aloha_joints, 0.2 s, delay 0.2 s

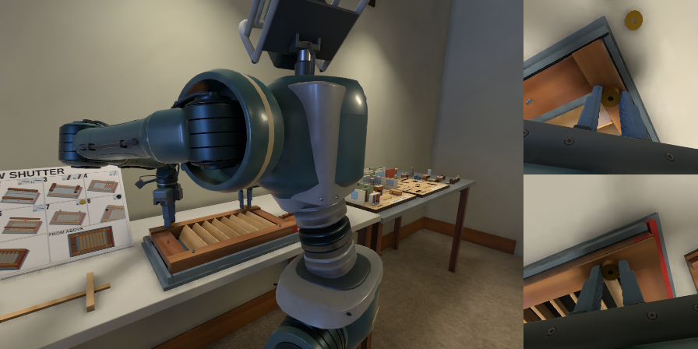R joints 58 56 -69 114 -108 91 81, 405 -241 79, 0 0 -100, -44 -90 0, 22. L joints 85 17 -101 81 -93 78 -82, 494 46 78, 0 0 -100, 55 -83 0, 24. Torso joints 425. Base. Camera -225 480 388, 59 -78 -19, -80 -60 0
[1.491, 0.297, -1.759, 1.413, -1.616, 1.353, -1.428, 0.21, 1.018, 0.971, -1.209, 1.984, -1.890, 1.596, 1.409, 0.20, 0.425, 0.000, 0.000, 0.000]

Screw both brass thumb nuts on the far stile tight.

[1.496, 0.298, -1.764, 1.418, -1.613, 1.347, -2.332, 0.00, 0.970, 0.961, -1.152, 1.983, -1.907, 1.622, 2.291, 0.00, 0.424, 0.000, 0.000, 0.000]
